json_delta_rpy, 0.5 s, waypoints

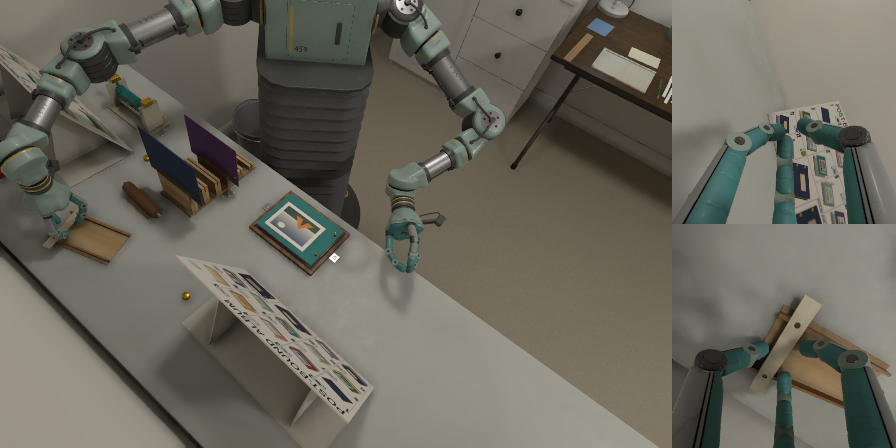R 497 -614 29, 0 0 -100, 41 91 0, 39, tips 0 -28 147, 24 14 146, -24 14 147. L 651 211 111, 99 -8 -8, 9 12 99, 11, tips 0 25 146, 7 -3 146, -7 -3 146. Base. Camera 1113 -89 968, -55 13 -82, 5 99 12

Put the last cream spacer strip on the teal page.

{"right": {"position": {"x": 0.2, "y": 0.2, "z": -0.1}, "grip": 0.18, "thumb": {"thumb_x": 0.0, "thumb_y": 7.9, "thumb_z": 0.0}, "index": {"index_x": -5.9, "index_y": -3.1, "index_z": 0.0}, "middle": {"middle_x": 7.4, "middle_y": -4.7, "middle_z": 0.1}}, "left": {"position": {"x": 0.2, "y": 0.2, "z": -0.1}, "rotation": {"roll": -0.1, "pitch": 0.1, "yaw": 0.0}, "grip": 0.06, "thumb": {"thumb_x": 0.0, "thumb_y": -0.5, "thumb_z": -0.2}, "index": {"index_x": -0.9, "index_y": 0.0, "index_z": -0.9}, "middle": {"middle_x": 1.1, "middle_y": 0.1, "middle_z": -0.2}}}
